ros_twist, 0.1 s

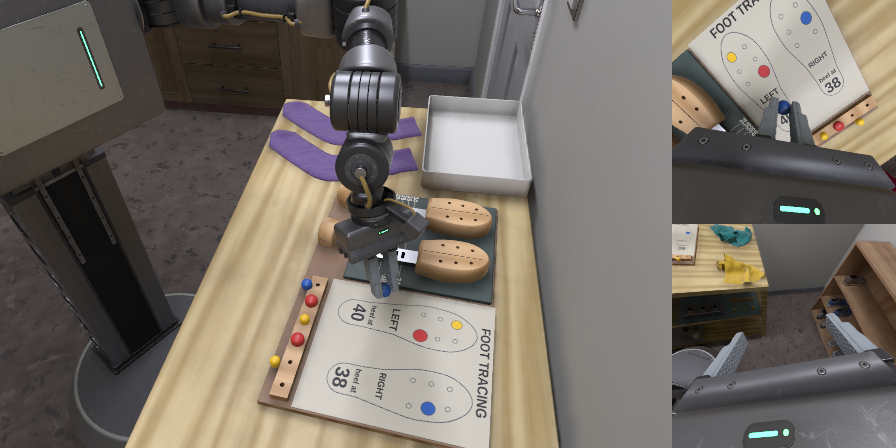R 214 -589 1176, 80 13 -58, 39 -85 34, 110. L 643 180 937, 29 -12 -95, -37 -93 0, 17. Base. Camera 929 -227 1558, -49 52 -70, 75 66 -3

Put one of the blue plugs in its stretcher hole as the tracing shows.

right_twist: {linear: {x: 0.000, y: 0.000, z: 0.000}, angular: {x: 0.00, y: 0.00, z: 0.00}}
right_gripper: {position: 0.110}
left_twist: {linear: {x: 0.055, y: 0.241, z: 0.002}, angular: {x: 0.02, y: 0.00, z: 0.45}}
left_gripper: {position: 0.000}
cmd_vel: {linear: {x: 0.000, y: 0.000}, angular: {z: 0.00}}
